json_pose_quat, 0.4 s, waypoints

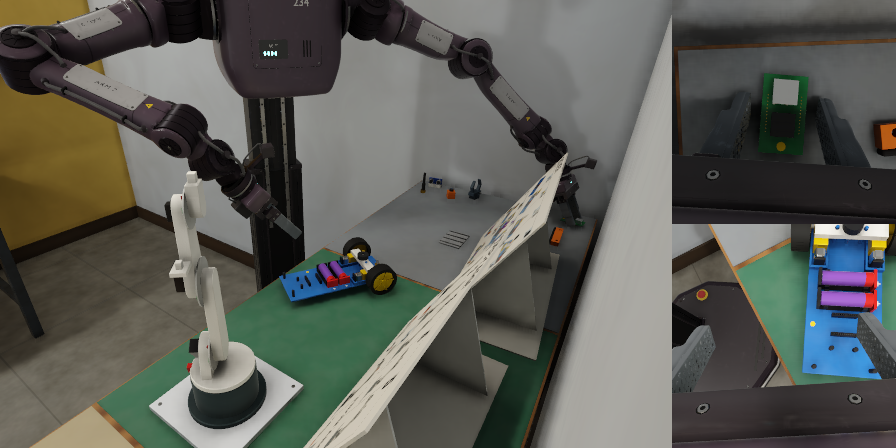R 321 -80 146, -9 63 -77, 99 15 0, 110. L 367 774 18, 45 21 -87, 43 -90 0, 50. Base. Camera 1109 -268 546, -83 33 -45, 37 93 0
{"right": {"position": [0.321, -0.080, 0.146], "rotation": [0.258, -0.613, -0.713, -0.223], "gripper": 0.110}, "left": {"position": [0.367, 0.774, 0.018], "rotation": [0.057, -0.942, -0.213, -0.252], "gripper": 0.050}, "base": [0.000, 0.000, 0.000]}

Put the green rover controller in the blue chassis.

{"right": {"rotation": [0.259, -0.613, -0.712, -0.224]}, "left": {"rotation": [0.058, -0.942, -0.213, -0.252], "gripper": 0.024}}
